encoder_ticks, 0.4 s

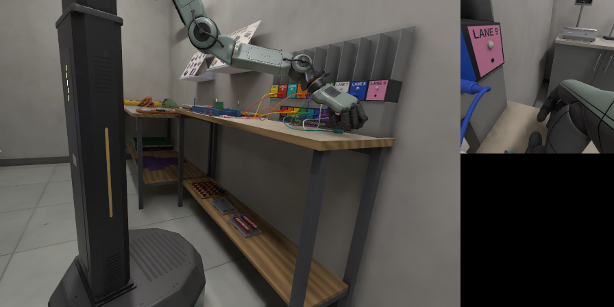R joints 51 23 59 -25 -41 80, 497 -567 872, 48 -15 -87, -30 -95 0, 10, tips 22 35 129, 23 77 130, 8 52 90, -13 48 80. Torso joints 792. Base. Camera -312 -827 934, 69 69 -23, 72 -69 7
2631,2308,2721,1758,1582,2957,10,22,35,129,23,77,130,8,52,90,-13,48,80,792,0,0,2048

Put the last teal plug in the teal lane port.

2593,2290,2731,1720,1572,3014,10,22,36,129,23,77,130,8,52,90,-14,48,79,792,0,0,2048
